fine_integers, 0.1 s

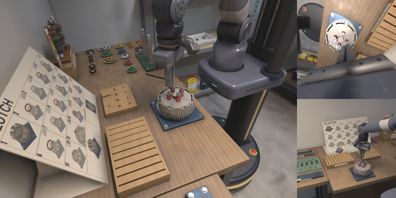R 441 185 1021, 0 1 -100, 78 63 1, 4. Base. Camera 635 631 1344, -20 -75 -63, -95 31 -8
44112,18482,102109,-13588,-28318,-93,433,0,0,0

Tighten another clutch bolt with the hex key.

44097,18506,102050,-12338,-28879,-76,33,-3,-11,0
